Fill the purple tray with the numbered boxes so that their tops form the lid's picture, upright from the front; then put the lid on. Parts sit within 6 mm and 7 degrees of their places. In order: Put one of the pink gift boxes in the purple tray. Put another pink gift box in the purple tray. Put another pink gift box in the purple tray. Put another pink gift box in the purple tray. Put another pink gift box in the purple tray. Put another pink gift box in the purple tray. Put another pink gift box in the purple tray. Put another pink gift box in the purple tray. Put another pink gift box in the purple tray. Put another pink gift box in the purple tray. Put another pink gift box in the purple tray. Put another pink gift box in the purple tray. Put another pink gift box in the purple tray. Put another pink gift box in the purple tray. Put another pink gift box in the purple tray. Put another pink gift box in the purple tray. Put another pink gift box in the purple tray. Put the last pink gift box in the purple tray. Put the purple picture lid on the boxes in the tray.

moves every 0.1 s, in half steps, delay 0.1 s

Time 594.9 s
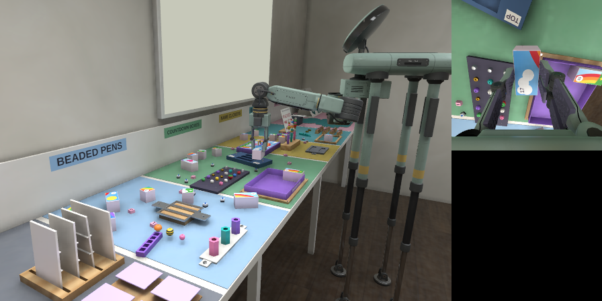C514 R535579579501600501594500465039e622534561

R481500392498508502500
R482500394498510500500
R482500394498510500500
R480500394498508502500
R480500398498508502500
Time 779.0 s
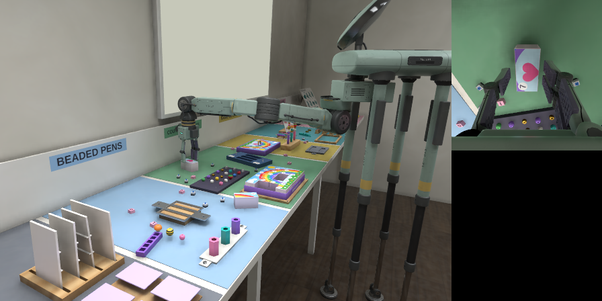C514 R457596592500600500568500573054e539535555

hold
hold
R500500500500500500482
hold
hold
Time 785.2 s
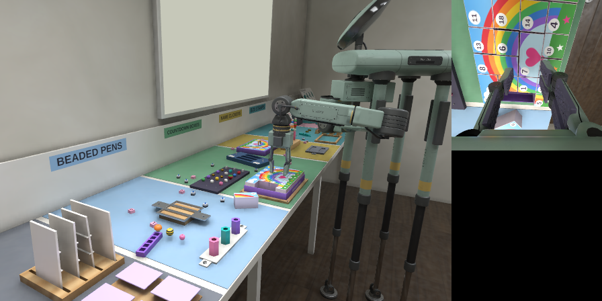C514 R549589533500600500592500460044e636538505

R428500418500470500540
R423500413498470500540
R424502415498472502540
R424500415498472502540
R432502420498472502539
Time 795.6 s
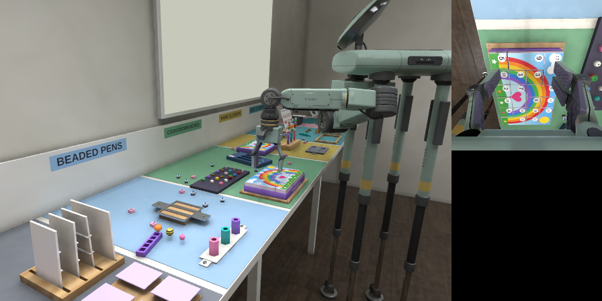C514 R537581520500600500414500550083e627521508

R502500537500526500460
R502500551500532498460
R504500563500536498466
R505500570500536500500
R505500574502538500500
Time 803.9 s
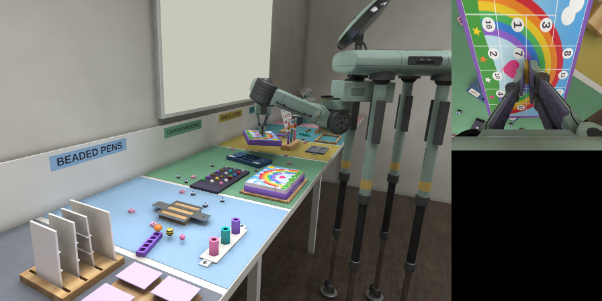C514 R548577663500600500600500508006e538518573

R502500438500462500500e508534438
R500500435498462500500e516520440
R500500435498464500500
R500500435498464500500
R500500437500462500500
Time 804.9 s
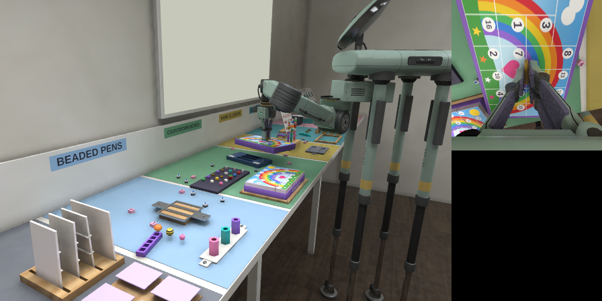C514 R549577628500600501570500572006e555521538

R500500435500462500500
R500500435500462500500
R500500437500464500500
R500500437498464500500
R500498437498464500500
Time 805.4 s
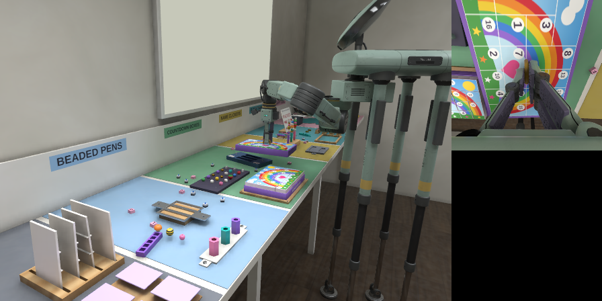C514 R549577611500600501540499592006e572521523

R500498437500464500500e563512461
R500500437500462500500
R500500435498462500500
R502500436498462500500
R502500436500462500500
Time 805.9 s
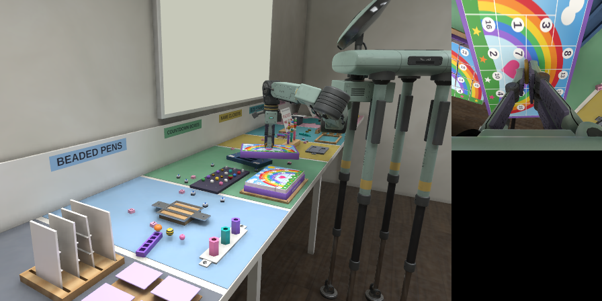C514 R549577593500600500505500600006e590523512

R500500437500464500500
R500498435498464500500
R500498435498462500500
R500500437500462500500
R500500435500462500500
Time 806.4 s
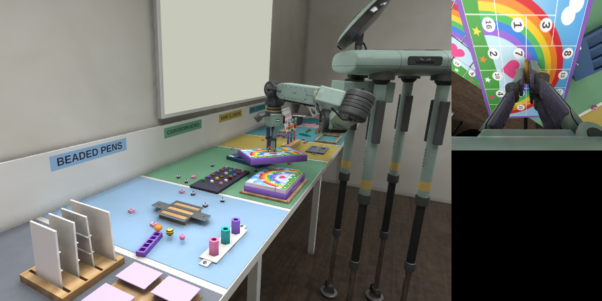C514 R550577576500600500470500595006e609524507

R500500435498462500500
R500498437498462500500
R500498437500464500500
R500500435500462500500
R502500438498464500500
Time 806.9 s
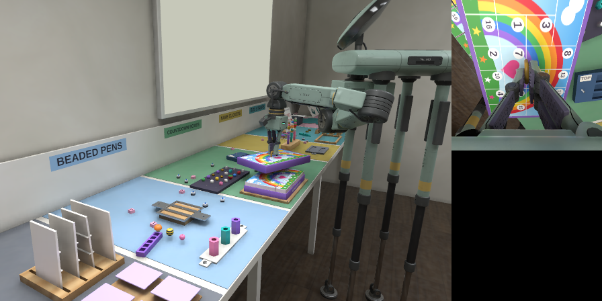C514 R550577558500600501438500579006e624525507

R501500441498462500500
R500500447500462500500
R501506458500468500500
R501516470498476500500
R499522484498486500500e505512497
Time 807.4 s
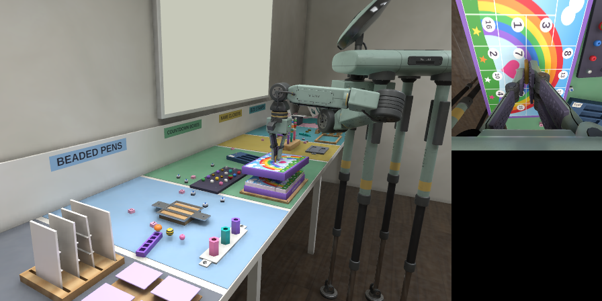C514 R550578543500600501415500553006e633524508

R499522496
R500514500
hold
hold
R499508506499500504500
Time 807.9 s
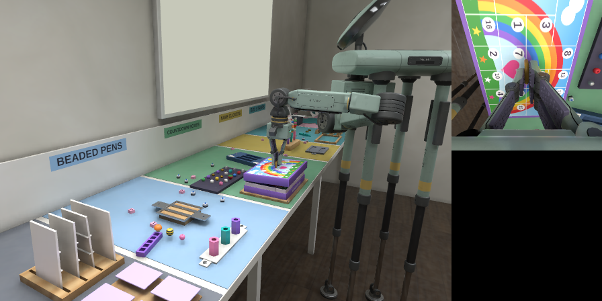C514 R550582541500600500412500548006e633526507

R496518510499500506500
R497524508
R499526504500500500500
R503518496
R504508490
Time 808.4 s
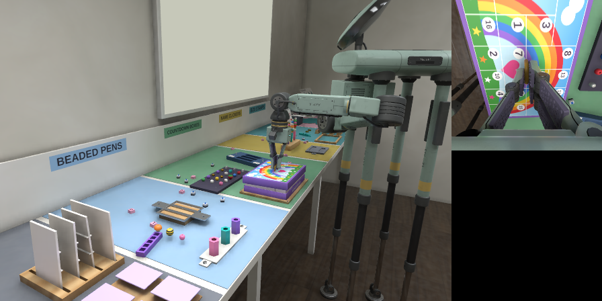C514 R550587542498600499412499548006e634529507

R501506492502500500500
R501510496504500503500
R500512498
R500510500502500500500
R500506502502500500500
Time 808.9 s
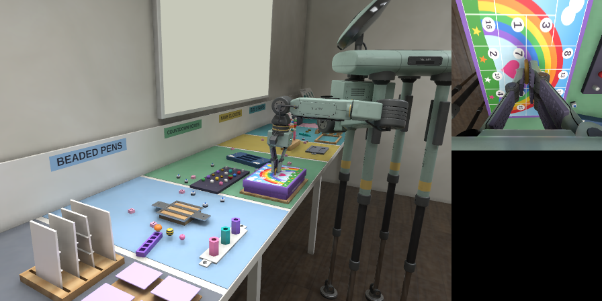C514 R550590541497600501412496548006e636531506

R500504502
R502502500
hold
hold
hold
R500502500500500500518
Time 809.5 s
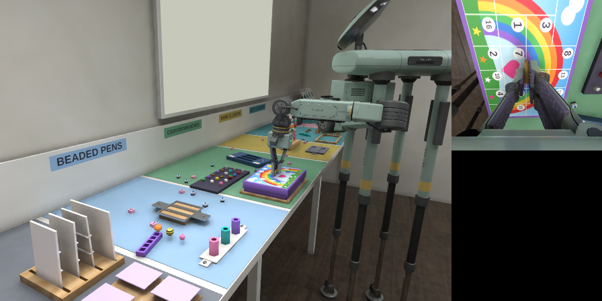C514 R550591541496600502412496548006e636532506

hold
hold
hold
hold
hold
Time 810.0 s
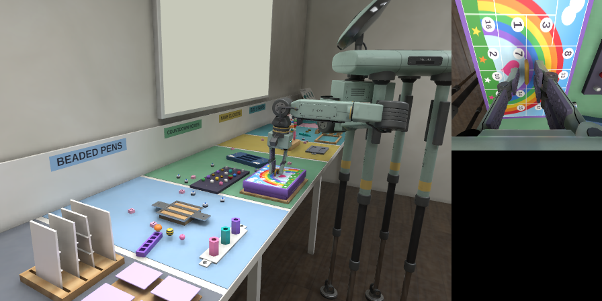C514 R550591541496600502412496548024e636532506

R500492500498500498540
R500480500497500493540
R500462500497500493540
R500442500496500497540
R500428500498500498540
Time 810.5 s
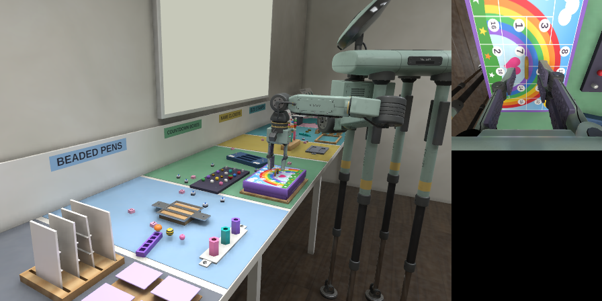C514 R550585541500600500412500548041e634529507

R500424500500500498540
R500426500500500500540
R500428498500500500540
R500442500500500500540
R500462500500500500539
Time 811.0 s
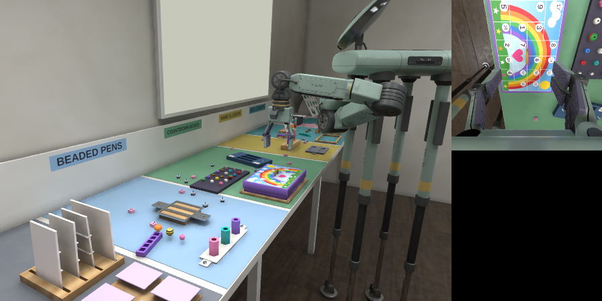C514 R550565541500600500412500548085e634519510

R500482500
R500492500
hold
hold
hold
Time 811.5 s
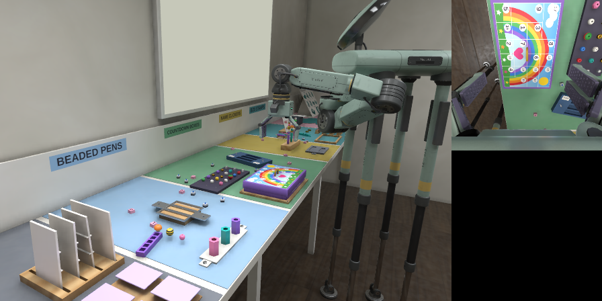C514 R550561541500600500412500548120e634517511

hold
hold
hold
hold
hold
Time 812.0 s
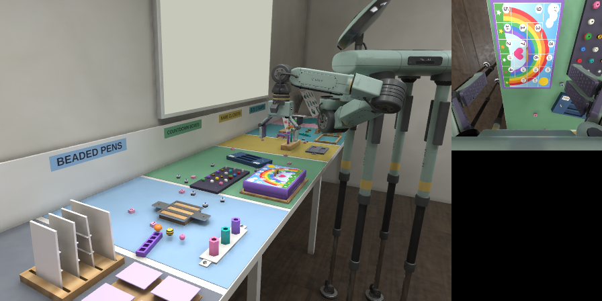C514 R550561541500600500412500548120e634517511

hold
hold
hold
hold
hold
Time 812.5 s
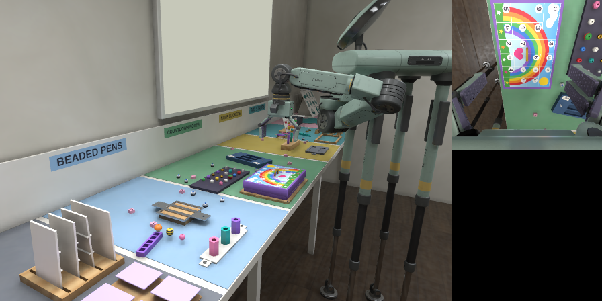C514 R550561541500600500412500548120e634517511

done
